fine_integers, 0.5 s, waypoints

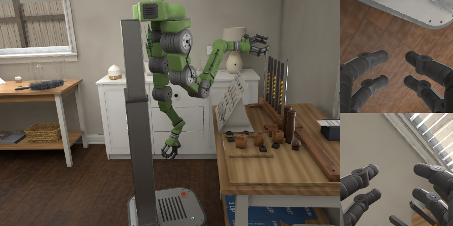R 634 35 1202, 98 -20 -1, -16 -72 -67, 43, tips 18 -29 147, 18 30 146, -18 29 147, -18 -29 147. L 75 289 459, -36 -2 -93, -88 -33 34, 20, tips 18 18 146, 18 -18 146, -18 -18 146, -18 18 146. Base. Camera -189 -1582 1402, 15 94 -31, 98 -17 -5
63422,3547,120246,-17858,9073,-19090,4268,1848,-2916,14661,1842,2951,14621,-1842,2941,14686,-1842,-2908,14670,7536,28855,45891,23551,-16683,-4180,2038,1843,1824,14634,1842,-1814,14637,-1842,-1842,14648,-1842,1836,14648,0,0,0

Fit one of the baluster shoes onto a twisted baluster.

64080,-7119,121962,-12455,14385,-16738,4270,1848,-2923,14659,1842,2906,14592,-1842,2956,14684,-1842,-2852,14682,7540,28848,45897,23560,-16688,-4173,2037,1843,1837,14637,1842,-1841,14645,-1842,-1868,14656,-1842,1863,14657,-3,15,1
